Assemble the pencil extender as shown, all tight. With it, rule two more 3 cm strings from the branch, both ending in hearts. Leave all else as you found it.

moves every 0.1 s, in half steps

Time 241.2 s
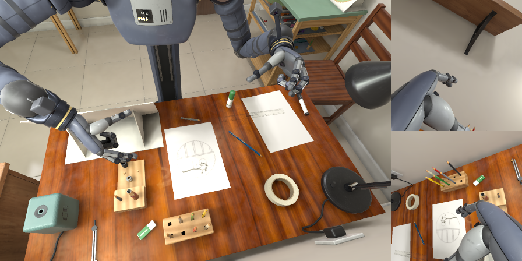C560 R461612312581542542505565424096t515488623i524605624m506606625r490540566l479539560e356578361 L552583334432522430443543570096t515512623i524395624m506394625r490460567l479461560e564637444

R453544497522522510500e481476515
R455538496521518508500e484478514
R459534497517516505500e489478509
R463528498513516506500e489484511
R471520498511514505500e489488511
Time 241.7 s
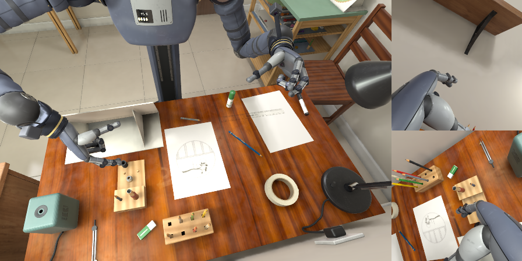C560 R449622311585541534488578438096t515488623i524605624m506606625r490540566l479539560e352572365 L552583334432522430443543570096t515512623i524395624m506394625r490460567l479461560e564637444

R479514500510510503500e494492507
R485510500e497494503
R494504500502502501500
R500500500
hold
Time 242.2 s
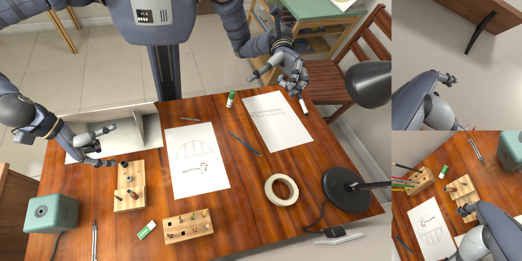C560 R446624311586540531484580443096t515488623i524605624m506606625r490540566l479539560e351570366 L551583334432522430443543570096t515512623i524395624m506394625r490460567l479461560e564637444

hold
hold
Le520484516
Le554458538
Le570440547
Le567434542
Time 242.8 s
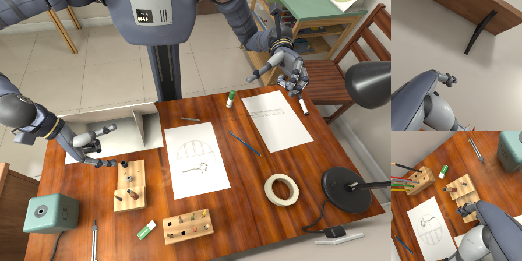C560 R446624311586540532484580443096t515488623i524605624m506606625r490540566l479539560e351570366 L552583334432522430443543570096t515512623i524395624m506394625r490460567l479461560e574629451

Le559436533
Le551440525
Le543446518
Le534452514
Le526462509
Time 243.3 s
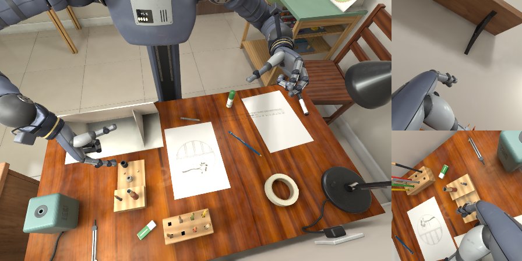C560 R446624311586540532484580443096t515488623i524605624m506606625r490540566l479539560e351570366 L551583334432522430443543570096t515512623i524395624m506394625r490460567l479461560e587613457

hold
hold
hold
R500500500499502504500t500507501i500490501m500492500 L493508496502502501500t500493501i500510501m500507500
R500502500500504508500t500512501i500485501m500488500 L482518491504504499500t500488501i500515501m500512500
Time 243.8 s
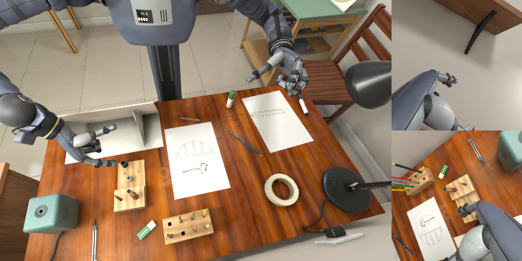C560 R446624311586541531482580442096t515489623i524602625m506604625r490540566l479539560e351570366 L551584334431522431443542570096t515511623i524397625m506395625r490460567l479461560e589611457

R499502502500506515500t500512501i500487500m500488500 L467534483506508500500t500488501i500513500m500512500
R498504501501510519500t500512500i500489500m500488500 L455548475510510501500t500488500i500511500m500512500
R497506503499512525500t500513500i500488500m500488500 L442562469513512499500t500487500i500512500m500512500
R498508506500514529500t500513500i500488500m500488500 L433570465515516500500t500487500i500512500m500512500
R499508504500516531500t500512500i500488500m500488500 L431574464516518500500t500488500i500512500m500512500
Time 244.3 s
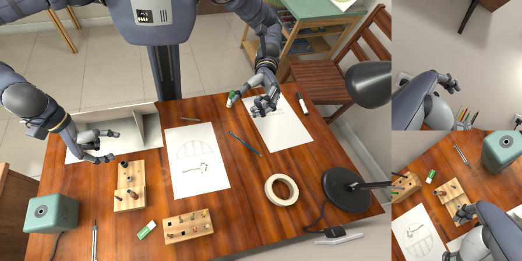C560 R445626312578558523461574445057t515510624i524580625m506584625r490540566l479539560e353566362 L537598327424528441451535580057t515490624i524420625m506416625r490460567l479461560e588617446

R499508504500516531500t500511500i500495500m500488500 L431574464517516499500t500489500i500505500m500512500
R500506506500516531500t500509500i500495500m500495500 L431574464517516499500t500491500i500505500m500505500
R499506504500516531500t500502500i500496500m500495500e536470468 L432574462517516499500t500498500i500504500m500505500
R499508504502516532500t500503500 L432576462516516500500t500497500
R501508504500516531500t500503499m500496499 L431576464516516500500t500497499m500504499r500500499
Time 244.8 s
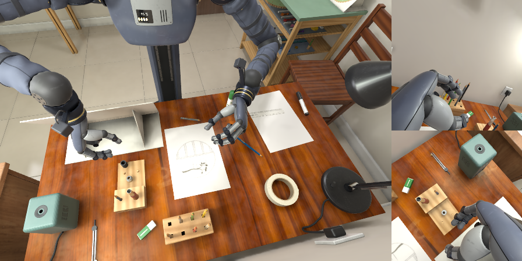C560 R444629312561579512433558454036t515521624i524571625m506572625r490540566l479539560e362559354 L517619318416536459465522591036t515479624i524429625m506428625r490460567l479461560e586624429

R501508504500516531500t500502500m500499500 L429574464517516499500t500498500m501502500
R499508504500516531500 L430574462517516499500t500495499i500503499m500503499e484508425
R499510502500516531500 L430574462516516500500t500500501i500499500m500500501e482502424
R501510502502516532500 L432574462516516500500t500501500i500499500m500499500e475504427
R501510504502518532500 L439566466515514500500
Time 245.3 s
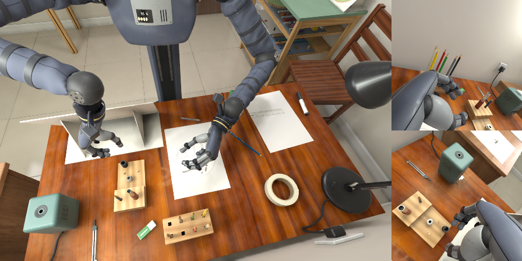C560 R443632313536593504413535466033t515523624i524570625m506571625r490540566l479539560e376555345 L497640308411541479480507598032t515476624i524430625m506430625r490460566l479461560e580627408

R501510504500518531500 L450556471513512499500t500501500
R501510504500516531500 L464538480508508500500
R501510504500514531500 L479522488504504499500
R501508504499514527500 L491510495502502499500
R501506502500512523500
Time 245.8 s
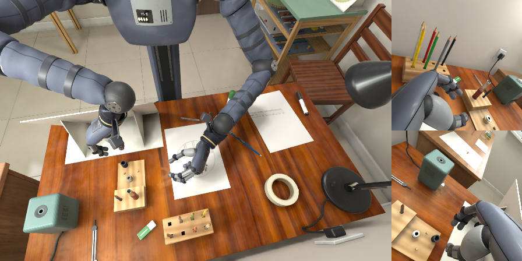C560 R442635314508600500402508480033t515523624i524570625m506571625r490540566l479539560e392555339 L488650304410543488487500599033t515477624i524429625m506429625r490460566l479461560e575626398

R501506502500508516500 L500500500
R501504502499504510500
R500502500
hold
hold
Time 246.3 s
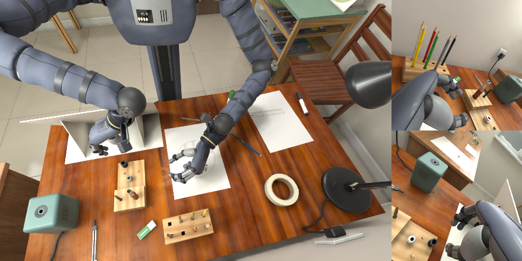C560 R442636314500600500401500484033t515523624i524570625m506571625r490540566l479539560e398556337 L488650304410543488487500599033t515477624i524429625m506429625r490460566l479461560e575626398

hold
hold
R500510500
R498526499
R498550501e509522496
R498568501
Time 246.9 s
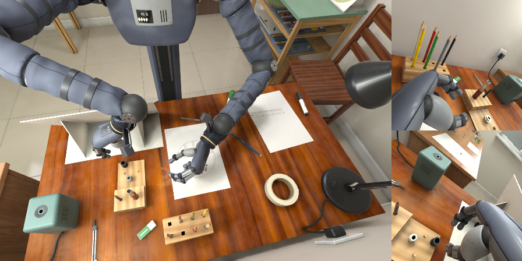C560 R441644314500600500401500484033t515523624i524570625m506571625r490540566l479539560e399559337 L488650304410543488487500599033t515477624i524429625m506429625r490460566l479461560e575626398

R496576499
R496574501
R496554501
R498532501
R499514502
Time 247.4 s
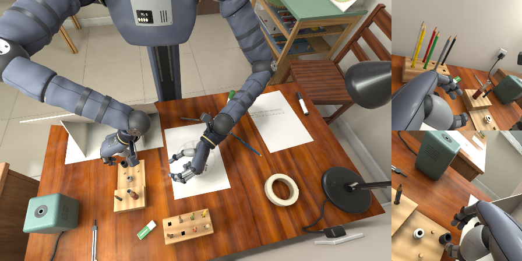C560 R441659314500600500401500484033t515523624i524570625m506571625r490540566l479539560e401570336 L488650304410543488487500599033t515477624i524429625m506429625r490460566l479461560e575627398

R500504500
hold
hold
R500510500
R499520502
R499526502
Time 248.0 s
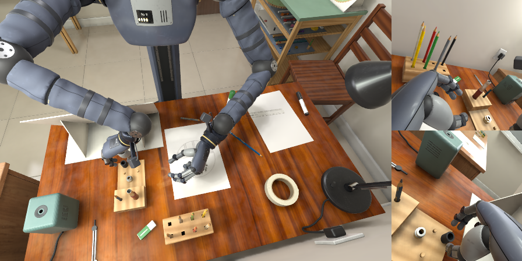C560 R440662314500600500401500484033t515523624i524570625m506571625r490540566l479539560e402572336 L488650304410543488487500599033t515477624i524429625m506429625r490460566l479461560e575627398

R500528500e508512500
R500526500e513512499
R500522500
R499512502
R500502500
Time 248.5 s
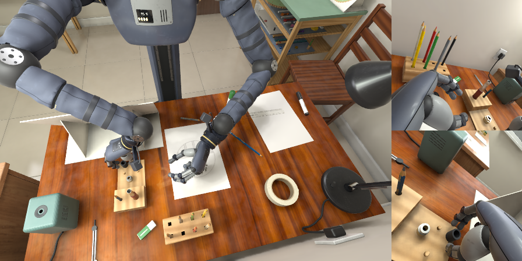C560 R440668314500600500401500484033t515523624i524570625m506571625r490540566l479539560e404575336 L488650304410543488487500599033t515477624i524429625m506429625r490460566l479461560e575626398

hold
Rt500504500i500495500m500496500
Rt500505500m500495500
Rt500505500i500495500m500495500
Rt500505500i500494500m500495500
Rt500504500i500495500m500495500
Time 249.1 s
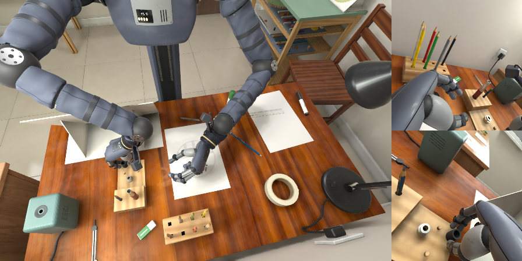C560 R441668314500600500401500484020t515529624i524563626m506564625r490540566l479539560e404575336 L488650304410543488487500599033t515477624i524429625m506429625r490460566l479461560e575626398

Rt500504500i500494500m500495500
Rt500504500i500494500m500495500
Rt499500500i500494500m500499500
Rt500505499i499498499m500498499
Rt501512496i498496498m500495497r500500497l500501498
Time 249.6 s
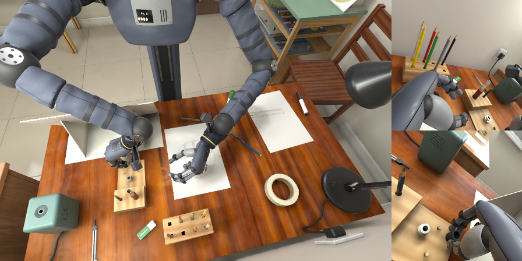C560 R441668314500600500401500484015t515530625i524558626m506561626r490540566l478539560e404575336 L488650304410543488487500599033t515477624i524429625m506429625r490460566l479461560e575626398

Rt502517494i498495497m500493496l501500497
Rt502513496i499495498m500494497r500500497l501501497
Rt501511497r500500497l501501497
Rr500500497
Rr500500497l500500498
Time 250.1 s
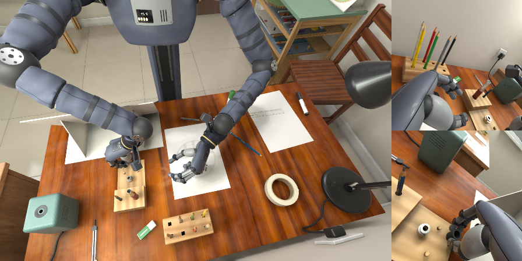C560 R441668314500600500401500484013t515532624i524559625m506561625r490540561l479540555e404575336 L488650304410543488487500599033t515477624i524429625m506429625r490460566l479461560e575626398

Rr500500497l500500498
hold
Rr500501497l500501498
R500490500
R500478500
R500462500r500501499l500501499
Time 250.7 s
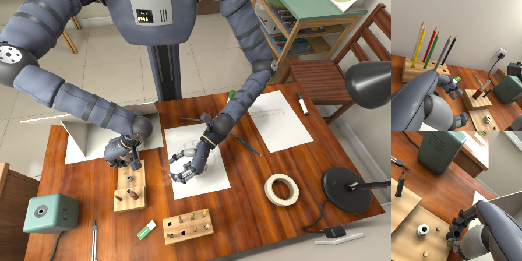C560 R441665314500600500401500484013t515532624i524559625m506561625r490541557l478541552e403573336 L488650304410543488487500599033t515477624i524429625m506429625r490460566l479461560e575626398

R500448500
R500428500e488452499
R500412500r499501499
R500404500t501512497
R504406495t501514496i499494498m500493497
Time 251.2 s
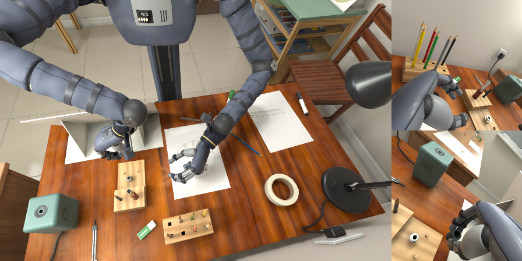C560 R441644314500600499401500484013t515532624i524559625m506561625r490542556l478542551e398561337 L488650304410543488487500599033t515477624i524429625m506429625r490460566l479461560e575626398

R517428467t501515495i499493497m500492497r500501500
R534456439t501516495i499492497m499491497e541478495
R545478421
R548492416i498493498
R545500419500500500500
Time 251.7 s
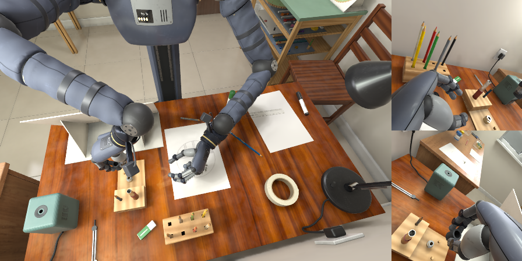C560 R450633298500600500401500484012t515533624i524558625m505561625r490543556l478542551e409557336 L488650304410543488487500599033t515477624i524429625m506429625r490460566l479461560e575626398

R540500424
R531504440
R521512460
R512518480
R504520495
